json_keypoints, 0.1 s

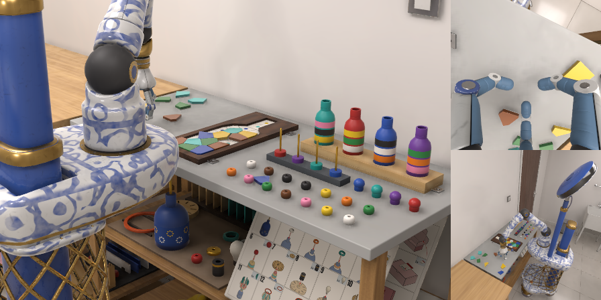R 381 335 33, -4 -1 -100, 15 99 -2, 44, tips 0 -30 133, 26 15 132, -26 15 132. Base. Camera -812 -1275 708, 64 67 -36, 72 -69 0
{"arm": {"points": [385.9, 337.0, 153.1, 376.5, 304.1, 33.7, 386.3, 366.9, 32.6], "thumb": [0.0, -30.2, 132.5], "index": [25.6, 14.7, 132.5], "middle": [-25.5, 15.2, 132.2]}, "base": [0.0, 0.0, 0.000]}

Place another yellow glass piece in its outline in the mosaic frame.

{"arm": {"points": [355.8, 389.4, 149.1, 348.3, 357.3, 29.4, 359.5, 420.0, 28.8], "thumb": [0.0, -29.9, 132.2], "index": [25.1, 14.3, 131.8], "middle": [-24.9, 14.7, 131.6]}, "base": [0.0, 0.2, 0.001]}
